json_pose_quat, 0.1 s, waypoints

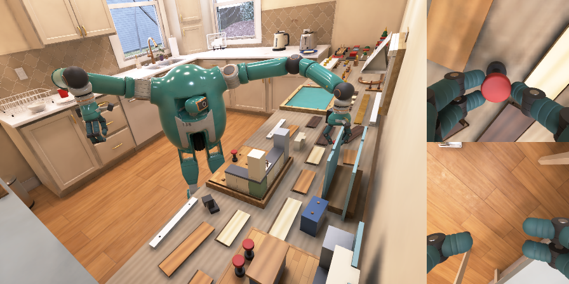R 403 -362 278, 0 1 -100, 100 2 0, 43, tips 0 -31 130, 12 29 131, -12 29 131. L 435 604 57, 0 0 -100, -26 -96 0, 23, tips 0 20 146, 12 -20 147, -12 -19 147. Base. Camera 1206 -22 639, -86 8 -51, 17 98 -13
{"right": {"position": [0.403, -0.362, 0.278], "rotation": [0.000, -0.700, -0.714, -0.003], "gripper": 0.043, "thumb": [0.000, -0.031, 0.130], "index": [0.012, 0.029, 0.131], "middle": [-0.012, 0.029, 0.131]}, "left": {"position": [0.435, 0.604, 0.057], "rotation": [0.000, -0.991, 0.132, 0.000], "gripper": 0.023, "thumb": [0.000, 0.020, 0.146], "index": [0.012, -0.020, 0.147], "middle": [-0.012, -0.019, 0.147]}, "base": [0.000, 0.000, 0.000]}

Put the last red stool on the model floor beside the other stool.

{"right": {"rotation": [0.000, -0.704, -0.710, -0.006], "thumb": [0.000, -0.030, 0.130]}, "left": {"position": [0.435, 0.604, 0.058], "gripper": 0.005, "thumb": [0.000, 0.003, 0.139], "index": [0.012, -0.009, 0.143], "middle": [-0.012, -0.008, 0.143]}}
